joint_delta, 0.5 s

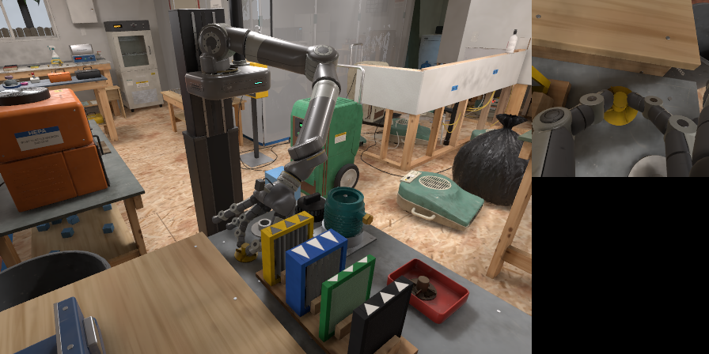R joints -37 98 -64 89 40 37 146, 615 -274 34, 1 -74 -68, -100 -6 5, 14, tips 0 -20 175, 30 111 168, 0 18 177, -30 111 168. Torso joints 906. Camera 1155 -592 536, -73 52 -45, 59 80 -4

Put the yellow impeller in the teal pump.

R497477499518495498481486t500526488i500495504m500462479r500494503
